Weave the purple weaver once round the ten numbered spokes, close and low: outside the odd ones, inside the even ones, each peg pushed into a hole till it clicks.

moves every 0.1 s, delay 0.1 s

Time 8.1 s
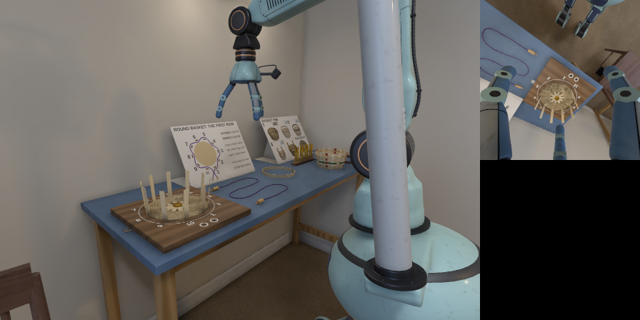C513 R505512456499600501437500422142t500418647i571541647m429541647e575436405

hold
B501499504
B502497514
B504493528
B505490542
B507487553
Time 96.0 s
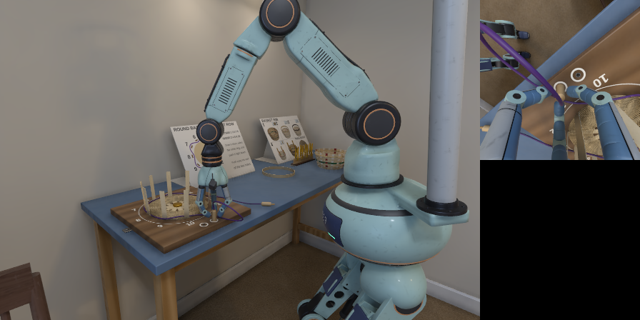C513 R480586444500600500409500540031t500475647i520513647m481510646e526450441

hold
Rm499501500
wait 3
R500499500
R500498500500499500500
R500494500500497500500
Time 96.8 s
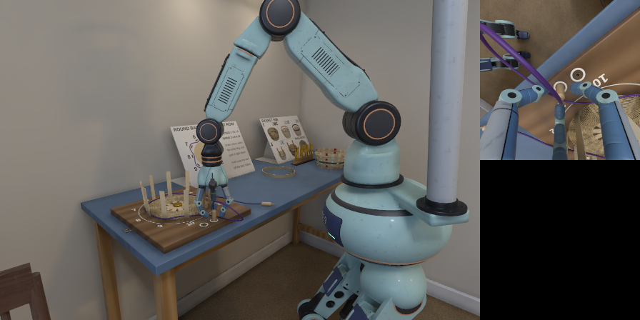C513 R480586444500600500408500540037t500473647i523514647m477513647e526450441

R500487500500494500500
R500478500500490500500
R500470500499487500500
R501464502499487500500
R504463505500490501500
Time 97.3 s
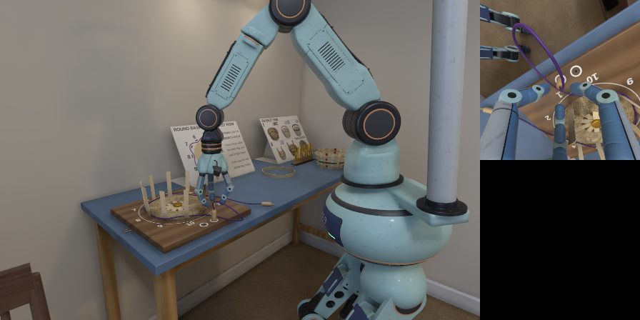C513 R480574445500600500403500524037t500473647i523514647m477513647e532444441

R509465510500498502500
R515471516499510503500
R521479523498521504500
R525487527498528503500
R528494528499532502500
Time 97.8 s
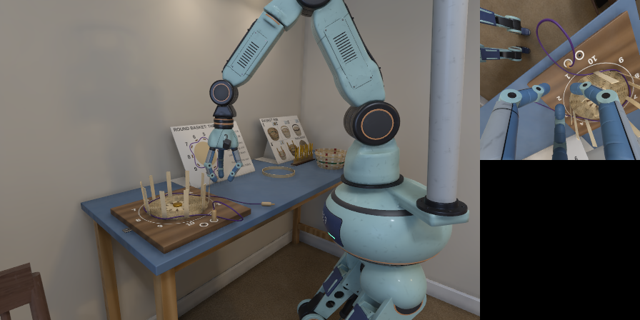C513 R488559453494600498408495539037t500473647i523514647m477513647e549434443

R529499528499533502500
R529503528499533502500
R530507529499532500500
R531510529499531499500
R531514529499529497500
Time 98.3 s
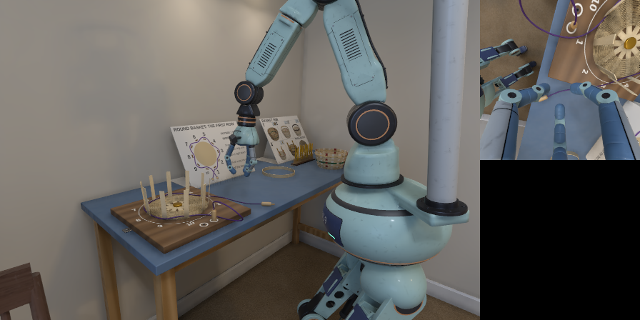C513 R504560469491600500448495585037t500473647i523514647m477513647e559429447

R532518530499527496500
R531522530499524495500
R527525526499520495500
R522528520499516496500
R514530512500511497500
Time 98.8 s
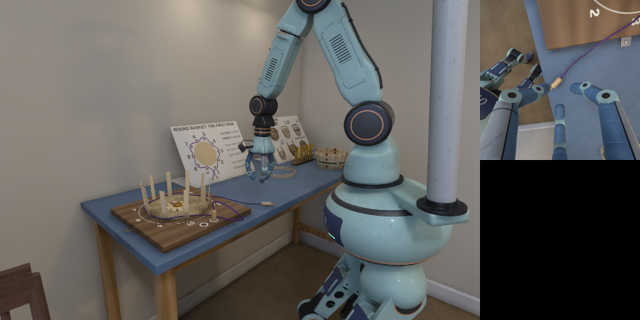C513 R521571484497600499491500600037t500473647i523514647m477513647e555432455

R508531505500506498500
R504529501
R502524499501500500500
R501516499
R500508499
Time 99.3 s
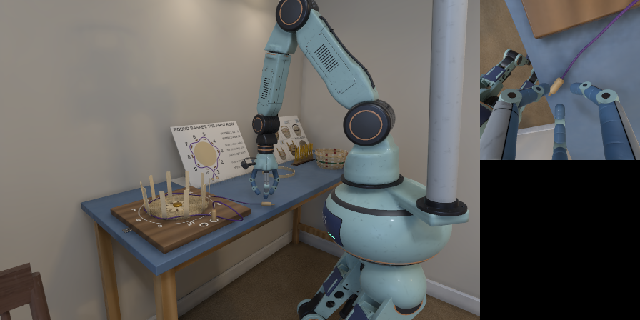C513 R524586486500600499499501600037t500473647i523514647m477513647e544441466

R500503500
hold
R500500500
hold
R500501500
R500503500
R499504500500501500500
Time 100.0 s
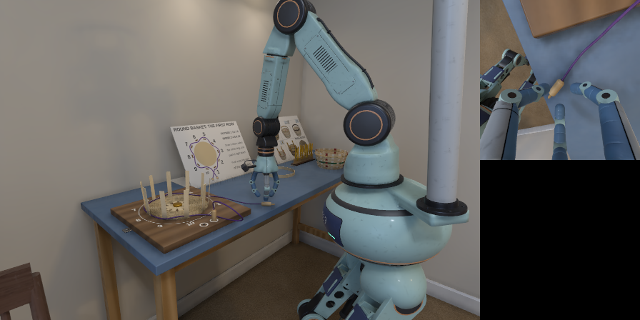C513 R524588486500600500499500600037t500473647i523514647m477513647e542443467

R499505500
R499505500
R500506500
R500506500500501499500
R500505500
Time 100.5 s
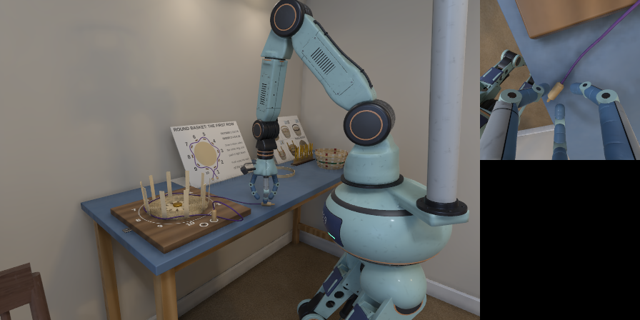C513 R524591486500600500500500600037t500473647i523514647m477513647e540445468

R500505500
R500505500
R500505500
R500505500
R500505500
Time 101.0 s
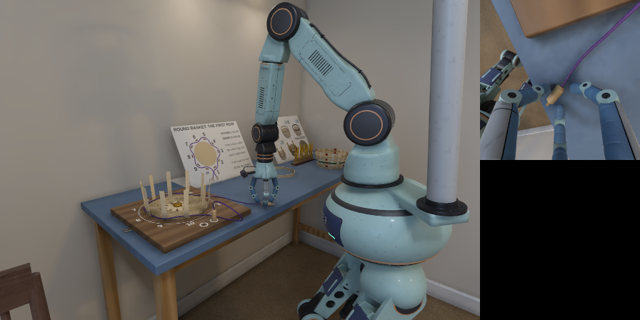C513 R524594486501600500501500600037t500473647i523514647m477513647e537447469

R499505500
R499505500
R500500500
hold
hold
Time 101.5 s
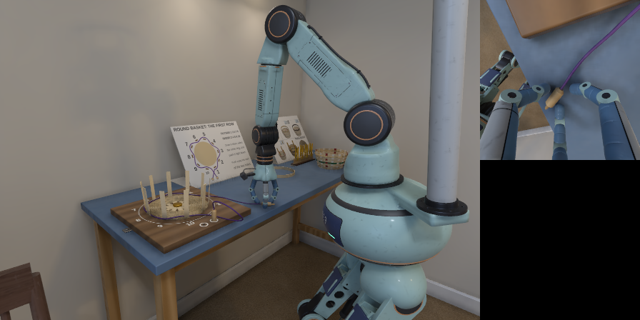C513 R524595486500600500501500600037t500473647i523513647m477513646e536448470

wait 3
R500500499t500505500i496497500m504498500
hold
R501500500t500505500i495497500m504498500
Rt500505500i495497500m504498500
Rt500505500i495497500m504498500
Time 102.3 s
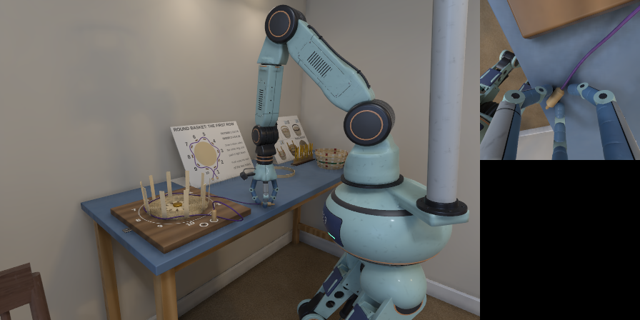C513 R524595486501600500501500600028t500478647i519511647m481511647e536448470

Rt500505500i495497500m504498500
Rt500506500i495497500m505497500
Rt500506498i493496497m506496497
Rt500517491i479488487m520488488
Rt500527484i469481476m530482477
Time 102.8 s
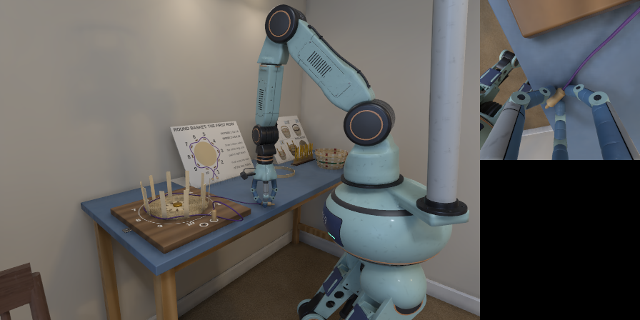C513 R524595486500600500501500600018t500483648i515509648m485510647e536448470

Rt500529482i468480474m530481476
Ri474481477m523481480
Rm522481480
hold
hold
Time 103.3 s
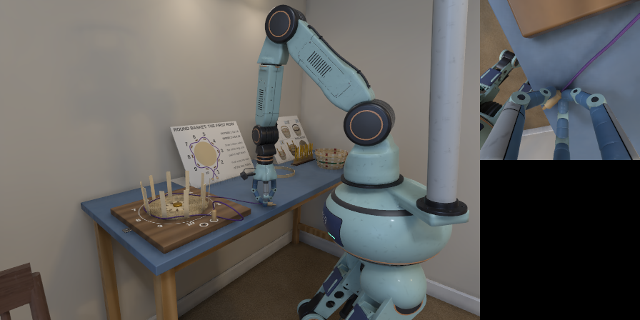C513 R524595486501600500501500600007t500485647i507507644m496509643e536448470

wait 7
R500496500501500501500
R500491500501501502500
R499485500501504503500
R497481500500509503500
R494478501498516503500
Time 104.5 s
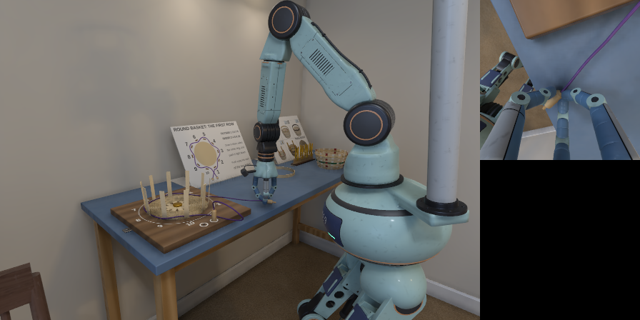C513 R524591486498600501503499600007t500485647i507507644m496509643e539445468

R492478502497522503500
R490479503495526502500
R488480504494529502500
R487481504493529501500
R487482504492530501500
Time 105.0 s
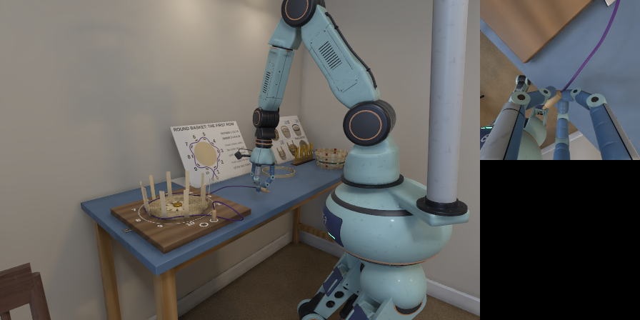C513 R518578487491600495549508587007t500485647i507507644m496509643e549437463

R486484505491529501500
R484485505490529501500
R484487505489529500500
R483488506488528500500
R483488507487528500500
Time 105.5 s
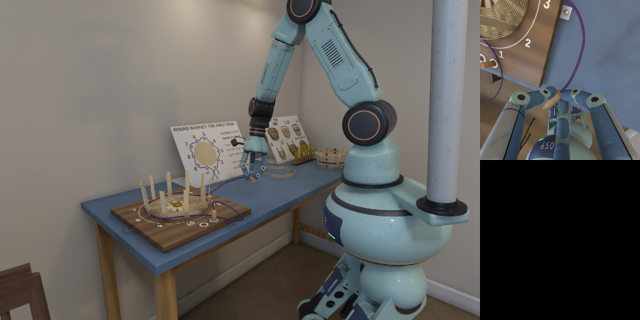C513 R511571489485598485584521549007t500485647i507507644m496509643e551436464

R483488507486528500500
R482488507485527500500
R481489506485526499500
R480491503483526498500
R479492500482524498500
